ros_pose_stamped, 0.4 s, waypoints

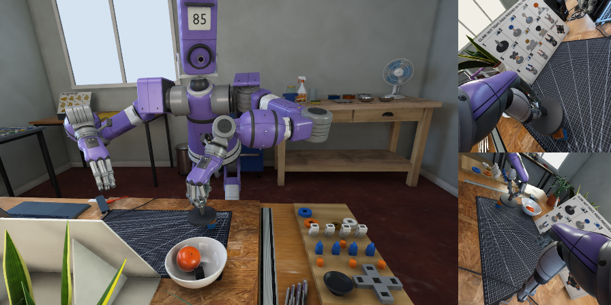R 417 -258 171, 0 -1 -100, 70 71 -1, 96, tips 15 -12 123, 21 106 124, 4 106 125, -13 107 122. L 470 61 124, 0 0 -100, -86 51 0, 4, tips 15 -38 124, 24 -60 125, 6 -53 124, -10 -43 56. Base. Camera 1081 223 479, -94 -11 -32, -11 99 -4
right_pose: {position: {x: 0.4166, y: -0.2580, z: 0.1708}, orientation: {x: 0.380, y: 0.925, z: -0.004, w: 0.001}}
right_gripper: {position: 0.0960}
right_thumb: {thumb_x: 0.0151, thumb_y: -0.0121, thumb_z: 0.1230}
right_index: {index_x: 0.0211, index_y: 0.1057, index_z: 0.1242}
right_middle: {middle_x: 0.0040, middle_y: 0.1064, middle_z: 0.1253}
right_ring: {ring_x: -0.0125, ring_y: 0.1068, ring_z: 0.1216}
left_pose: {position: {x: 0.4699, y: 0.0610, z: 0.1238}, orientation: {x: -0.495, y: 0.869, z: 0.002, w: 0.000}}
left_gripper: {position: 0.0036}
left_thumb: {thumb_x: 0.0149, thumb_y: -0.0379, thumb_z: 0.1238}
left_index: {index_x: 0.0244, index_y: -0.0599, index_z: 0.1254}
left_middle: {middle_x: 0.0064, middle_y: -0.0531, middle_z: 0.1244}
left_ring: {ring_x: -0.0105, ring_y: -0.0430, ring_z: 0.0556}
base: {forward: 0.0000, left: 0.0000, turn_left: 0.000}

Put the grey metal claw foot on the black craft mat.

right_pose: {position: {x: 0.4164, y: -0.2582, z: 0.1709}, orientation: {x: 0.380, y: 0.925, z: -0.003, w: 0.001}}
right_thumb: {thumb_x: 0.0149, thumb_y: -0.0120, thumb_z: 0.1231}
right_index: {index_x: 0.0211, index_y: 0.1056, index_z: 0.1243}
right_middle: {middle_x: 0.0039, middle_y: 0.1063, middle_z: 0.1253}
right_ring: {ring_x: -0.0126, ring_y: 0.1067, ring_z: 0.1216}
left_pose: {position: {x: 0.4700, y: -0.0175, z: 0.0965}, orientation: {x: -0.452, y: 0.892, z: -0.004, w: 0.003}}
left_gripper: {position: 0.0000}
left_thumb: {thumb_x: 0.0184, thumb_y: -0.0560, thumb_z: 0.1167}
left_index: {index_x: 0.0217, index_y: -0.0475, index_z: 0.1208}
left_middle: {middle_x: 0.0060, middle_y: -0.0476, middle_z: 0.1217}
left_ring: {ring_x: -0.0104, ring_y: -0.0430, ring_z: 0.0555}
base: {forward: -0.0001, left: 0.0000, turn_left: 0.000}
